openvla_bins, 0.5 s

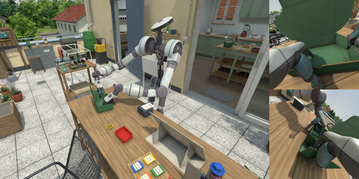R -416 56 1724, -3 93 35, 39 34 -86, 34, tips 21 31 154, 30 86 155, 6 84 154. L -300 169 1581, -16 72 68, 78 -33 53, 81, tips 21 12 152, 20 -125 154, 9 -55 93. Base. Camera 934, -2 -87 -49

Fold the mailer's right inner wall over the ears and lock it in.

130 131 129 128 128 128 32 128 129 127 128 127 129 128 128 128 134 134 138 136 137 117 179 128 128 128 129 123 126 128 128 128 128 128 128
